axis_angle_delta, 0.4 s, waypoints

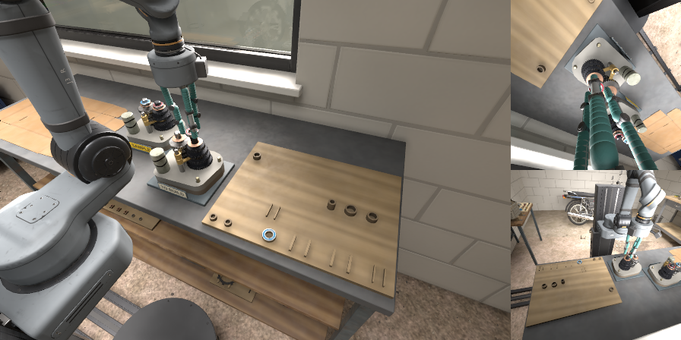R 446 -35 172, -1 0 -100, -100 9 1, 33. Base. Camera 26 -444 557, 63 33 -70, 43 -90 -4

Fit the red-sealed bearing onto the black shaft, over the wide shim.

position: 0.0 0.0 -2.0; gripper: 2.4
base: 0.0 0.0 0.0
